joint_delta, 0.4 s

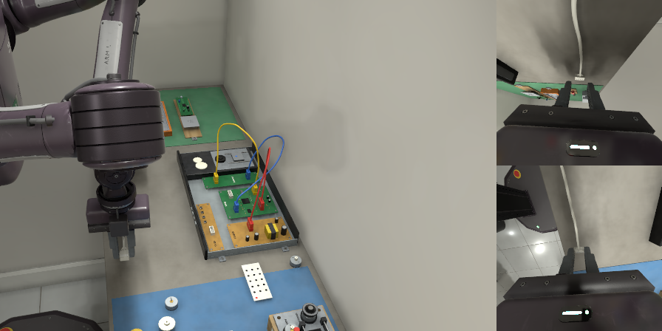R joints 116 36 -130 139 -60 -3 -81, 297 -154 45, 1 -3 -100, 100 -7 2, 19. L joints 113 -12 -138 117 -76 15 -73, 326 187 33, 8 69 -72, -99 11 0, 30. Torso joints 727. Base. Camera 296 -869 774, 26 76 -59, 96 -27 7

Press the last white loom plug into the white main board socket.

R500500500500500499500481 L473494474474515494507500 B500500500
